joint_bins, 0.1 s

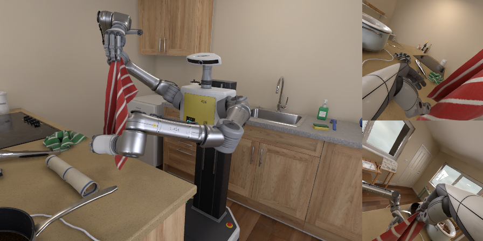R joints 115 65 -67 81 -73 64 -168, 619 -84 1387, 28 21 -94, 74 58 35, 0, tips 17 42 136, 26 56 136, 7 55 136, -11 51 131. L joints 78 35 -52 63 138 -62 12, 707 -39 1073, -64 -67 -39, -72 69 0, 42, tips 14 -22 134, 25 -80 135, 6 -80 135, -11 -81 131. Torso joints 655. Base. Camera 1162 657 1400, -77 -58 -28, -61 79 4

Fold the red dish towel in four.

128 128 128 128 128 128 128 1 128 128 128 128 128 128 128 128 128 128 128 128 128 124 128 127 127 129 129 104 128 128 128 128 128 128 128 128 128 128 128 128 128 128 128 128
